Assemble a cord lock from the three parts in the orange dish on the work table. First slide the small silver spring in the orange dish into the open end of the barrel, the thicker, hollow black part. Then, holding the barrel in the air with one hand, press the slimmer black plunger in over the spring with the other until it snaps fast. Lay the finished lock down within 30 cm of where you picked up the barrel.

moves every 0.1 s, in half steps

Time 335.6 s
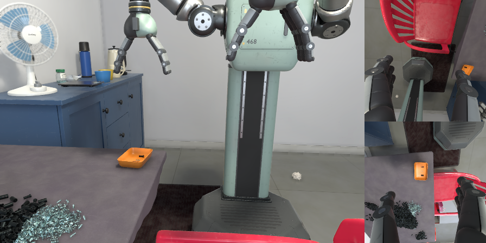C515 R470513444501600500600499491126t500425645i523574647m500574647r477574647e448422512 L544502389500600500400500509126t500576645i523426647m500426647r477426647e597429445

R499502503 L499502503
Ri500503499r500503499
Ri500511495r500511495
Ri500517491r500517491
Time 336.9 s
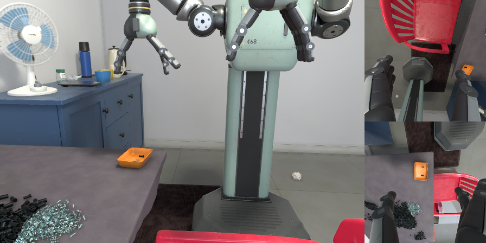C515 R470514444501600500600499494124t500428645i523602629m500570647r477602629e448422512 L544502389500600500400500509126t500576645i523426647m500426647r477426647e597429445

R500528504500476500500t500511500m500490500
R500538504500466500500m500494500
R499546507502458499500t500506502i500499501m500488502r500499501
R499554507502450499500t500495499i500500499m500500499r500500499
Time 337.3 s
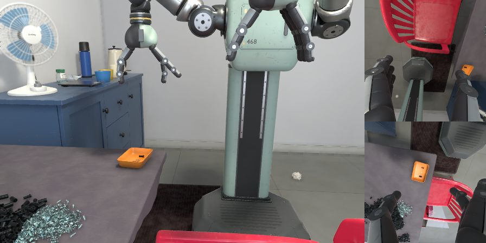C515 R470522444501600501598499519104t500438646i523602629m500559647r477602629e447424510 L544502389500600500400500509126t500576645i523426647m500426647r477426647e597429445

R499558507502446499500t500498499m500499499
R499560507502444499500t500502499i500501499r500501499 L501500502
R501558506501446497500t500505499
R501560508499446498500t500512501i500502498m500483501r500502498
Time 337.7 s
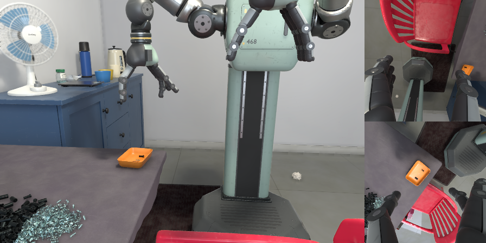C515 R470534446501600503582497557102t500438645i523600632m500558647r477600632e446428505 L544501389500600500400500509126t500576645i523426647m500426647r477426647e597429445

R499558509499446498500t500521501i500498501m500468499r500498501
R499558509501446497500t500501500i500502498m500499500r500502498
R501558506501446497500t500495499i500503498m500514499r500503498
R501560506501448497500i500506495r500506495 L499502503
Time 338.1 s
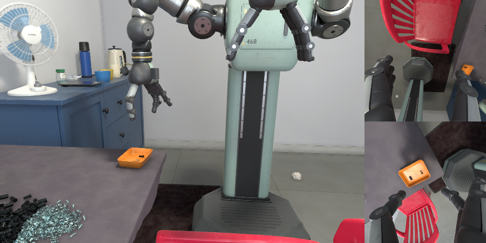C515 R470547447501600504552496585084t500446646i523598633m500548648r477598633e445432499 L544501389500600500400500509126t500576645i523426647m500426647r477426647e597429445

R500558504499454498500i500504496r500504496
R500554504499462498500i500503498r500503498
R500552504499472498500m500501500
R502550504500482500500
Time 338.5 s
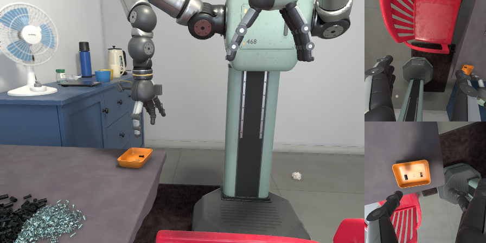C515 R470559448501600505525495597099t500441645i523603629m500558647r477603629e444436493 L544501389500600500400500509126t500576645i523426647m500426647r477426647e597429445

R501546502500490500500
R501540502
R501532502
R500524500
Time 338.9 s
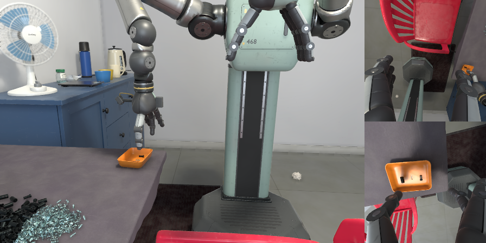C515 R470567448501600505521495598099t500441645i523602630m500558647r477602630e444440488 L544502389500600500400500509126t500576645i523426647m500426647r477426647e597429445

R500516500
R501510502
hold
hold
hold
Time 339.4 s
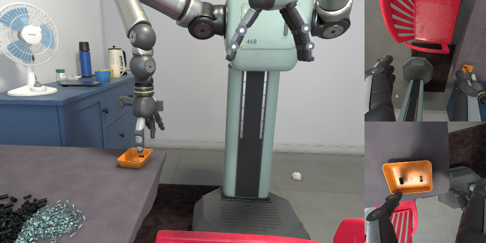C515 R470569448501600505521495598099t500441645i523602630m500558647r477602630e444442486 L544502389500600500400500509126t500576645i523426647m500426647r477426647e597429445

hold
hold
R499502503
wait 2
R501506502
R502516499499498498500
R500528496
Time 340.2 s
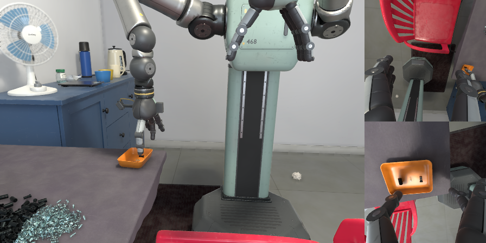C515 R470572448502600505520495598099t500441645i523602630m500558647r477602630e444443486 L544501389500600500400500509126t500576645i523426647m500426647r477426647e597429445

R500534496
R500534500
R501526502
R501518502
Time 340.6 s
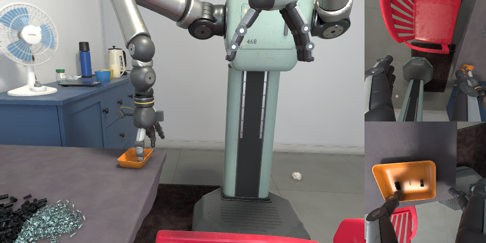C515 R470578448501600505520495598099t500441645i523602630m500558647r477602630e445446482 L544502389500600500400500509126t500576645i523426647m500426647r477426647e597429445

hold
R496504502
R490502502
R484502504
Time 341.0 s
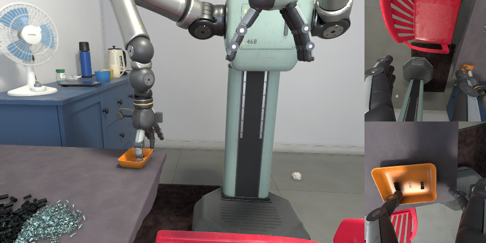C515 R469578448501600505520495598099t500441645i523602630m500558647r477602630e445447482 L544502389500600500400500509126t500576645i523426647m500426647r477426647e597429445

R483500505
R481500506
R480502504
R482502503
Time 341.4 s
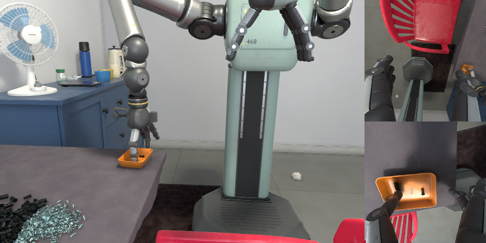C515 R465578449502600505520495598099t500441645i523602630m500558647r477602630e443447485 L544501389500600500400500509126t500576645i523426647m500426647r477426647e597429445

R488500503
hold
R499494503
R498490501
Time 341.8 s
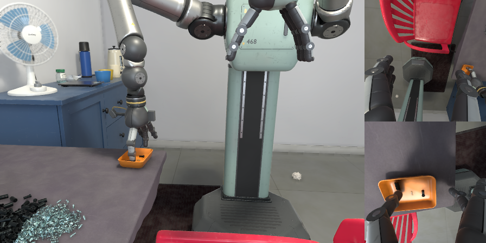C515 R464577449502600505520495598099t500441645i523602630m500558647r477602630e443447486 L544502389500600500400500509126t500576645i523426647m500426647r477426647e597429445

R481494491
R463502485
R471510488
R490514498
